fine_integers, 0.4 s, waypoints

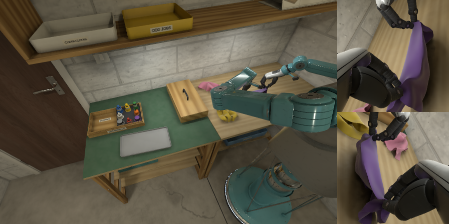R 503 -156 900, -1 0 -100, 68 73 -1, 0, tips 16 41 123, 20 55 124, 4 53 123. L 504 15 901, 0 1 -100, -67 74 0, 0, tips 16 -42 123, 20 -56 125, 4 -56 125. Base. Camera -122 687 1609, 65 -14 -75, -28 -96 -6
50251,-15604,90028,-11478,-29185,58,0,1581,4137,12259,2007,5513,12441,396,5349,12309,50355,1457,90076,-11334,29254,67,0,1609,-4194,12266,2044,-5572,12470,418,-5590,12458,0,0,0

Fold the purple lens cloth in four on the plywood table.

47610,-15659,88042,-11301,-29274,56,0,1761,5523,11680,2007,4425,12018,424,5134,12224,47745,1460,87984,-11248,29298,86,0,1729,-5636,11619,1991,-4354,11973,394,-5093,12223,-1,17,0
